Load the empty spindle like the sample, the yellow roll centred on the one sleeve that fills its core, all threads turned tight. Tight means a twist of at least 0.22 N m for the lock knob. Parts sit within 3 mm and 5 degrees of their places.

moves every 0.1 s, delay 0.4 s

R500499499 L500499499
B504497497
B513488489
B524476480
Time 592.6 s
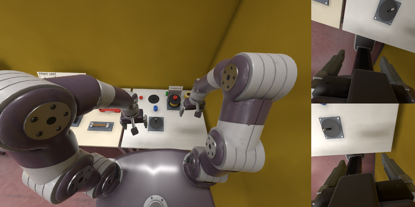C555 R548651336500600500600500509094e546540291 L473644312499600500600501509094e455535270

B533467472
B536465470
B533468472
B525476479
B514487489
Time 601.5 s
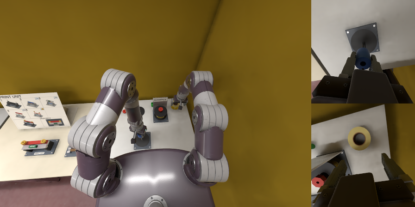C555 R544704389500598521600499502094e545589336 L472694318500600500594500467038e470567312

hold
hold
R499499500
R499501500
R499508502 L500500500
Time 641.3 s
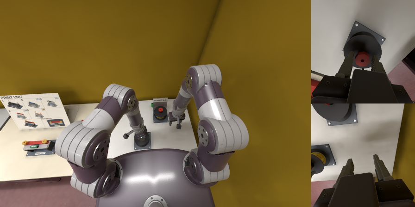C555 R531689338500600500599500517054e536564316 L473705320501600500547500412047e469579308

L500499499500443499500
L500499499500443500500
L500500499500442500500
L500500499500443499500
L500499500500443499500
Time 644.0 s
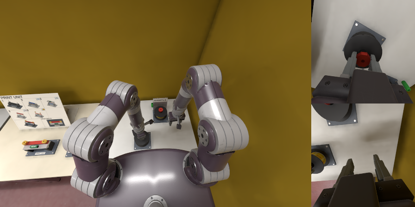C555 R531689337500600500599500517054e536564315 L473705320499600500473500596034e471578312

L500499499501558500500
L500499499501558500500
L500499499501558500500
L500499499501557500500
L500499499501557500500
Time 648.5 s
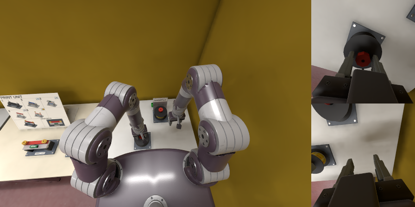C555 R531688337500600500599500517054e536564315 L473705319500600501592500539047e470578310

L500499499500442500500
L500499499500443500500
L500499499500443499500
L500499499500446499500
L500499499500466500500
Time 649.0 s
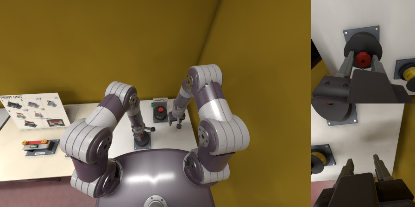C555 R531688337500600500599500517054e536564315 L473705320499600500512500599047e470578310

L500500499500487500500
hold
L500499499500501500479
hold
hold
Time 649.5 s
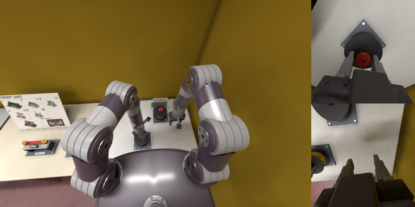C555 R531688337500600500599500517054e536564315 L473705319499600499436500576047e470578311

hold
hold
hold
hold
hold
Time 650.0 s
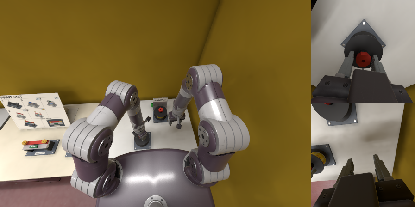C555 R531688337500600500599500517054e536564315 L473705319499600499436500577047e471578311

hold
hold
L499500498500523500500
L499500498500546500500
L499500498500557501500
L499500498500557501500
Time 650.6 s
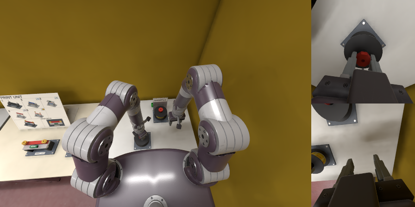C555 R531688337500600500599500517054e536564315 L473705320499600499436500577034e471578311

L499500498501558501500
L499500499501558501500
L499500499501557500500
L499500499501557500500
L499500499501557501500
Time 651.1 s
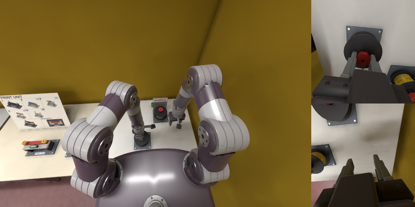C555 R531688337500600500599500517054e536564315 L473705320499600500513500599034e470578311

L500500499501557501500
L500500499501557500500
L500500499501557500500
L500500499501557501500
L500500499501557501500
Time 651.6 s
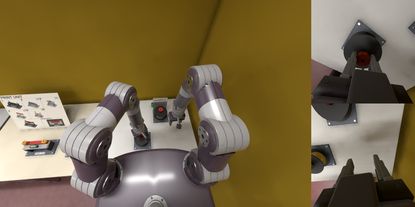C555 R531688337500600500599500517054e536564315 L473705319500600500592500540034e470578310

L500500499501558501500
L500500499501558501500
L501500499501557501500
L501500499501557500500
L501500498501557500500
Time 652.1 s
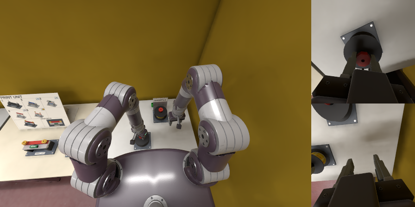C555 R531688337500600500599500517054e536564315 L473705319501600500581499441034e470578310

L501500498501557500500e499501498
L501500498501557500500
L501500498501557500500
L501500497501557500500
L500500497501556500500
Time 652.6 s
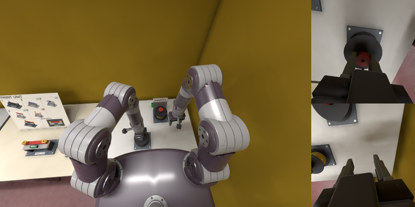C555 R531688337500600500599500517054e536564315 L473705320501600499501499400034e469579310

L500500497501548500500
Re499500501 L500500497501539500500e498502493
L500500497500527500500
L500500497500519500500
L500500497500510500500
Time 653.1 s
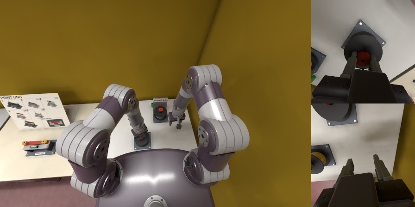C555 R531689337500600500599500517054e536564315 L473706320500600499411499455034e469579308

hold
hold
L500499499500500500500
hold
hold
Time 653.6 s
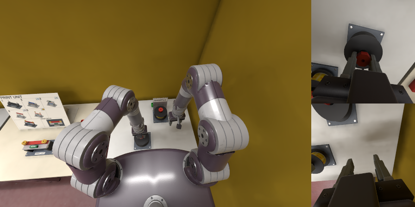C555 R531688337500600500599500517054e536564315 L473705320500600499401500489034e469579307

hold
L500499499500500500526
hold
hold
hold
L500499499
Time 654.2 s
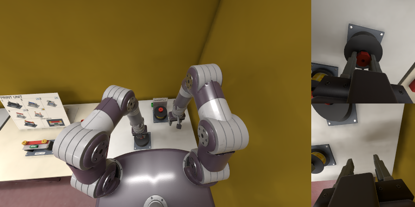C555 R531688337500600500599500517054e536564315 L473705320500600499401500489034e469579307

L500488498500501500500
L499473497
L499458497
L500448498
L500451499
L500461499
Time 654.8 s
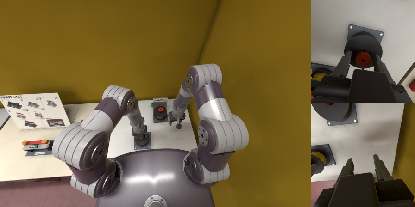C555 R531688337500600500599500517054e536564315 L473703320500600499401500489060e468578306

L500477499
L500490500
hold
hold
hold
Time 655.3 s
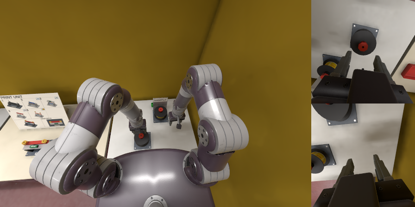C555 R531688338500600500599500517054e536564316 L473681320500600500401500490060e464560294

hold
hold
L499500498
hold
hold
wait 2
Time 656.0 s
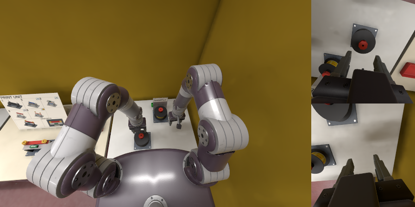C555 R531688338500600500599500517054e536564315 L473679320500600499401499490060e463558293

hold
hold
hold
hold
hold
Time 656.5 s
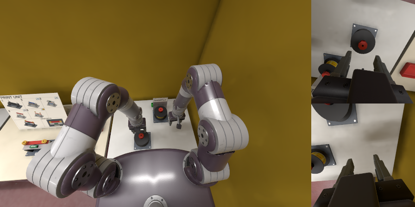C555 R531688338500600500599500517054e536564315 L473679319500600499401499490060e463558293

hold
hold
hold
hold
hold
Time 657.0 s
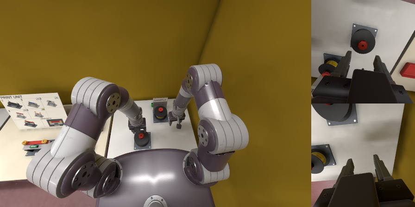C555 R531688338500600500599500517054e536564315 L473679319500600499401499490060e463558293

done
